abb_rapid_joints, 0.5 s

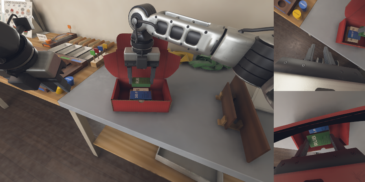R joints 93 7 -82 68 -91 99 -120, 504 1 102, 1 0 -100, 1 -100 0, 69. L joints 141 64 -121 135 -87 76 -113, 381 227 162, 42 -1 -91, -1 -100 0, 30. Torso joints 297. Base. Head 2 41. Camera 124 3 378, 75 3 -66, 4 -100 0
T_ROB_R: MoveAbsJ [92.8,6.9,-82.1,67.9,-91.0,98.6,-119.8], vmax, fine, tool0;
T_ROB_R: g_MoveTo 68.8;
T_ROB_L: MoveAbsJ [140.7,63.5,-121.2,134.6,-87.3,76.2,-112.7], vmax, fine, tool0;
T_ROB_L: g_MoveTo 29.9;
Set_torso [296.5];
Set_base [0.0,0.0,0.0];
Set_head [2.1,40.9];

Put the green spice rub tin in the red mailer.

T_ROB_R: MoveAbsJ [88.1,7.5,-84.8,68.6,-94.0,93.8,-119.9], vmax, fine, tool0;
T_ROB_R: g_MoveTo 61.1;
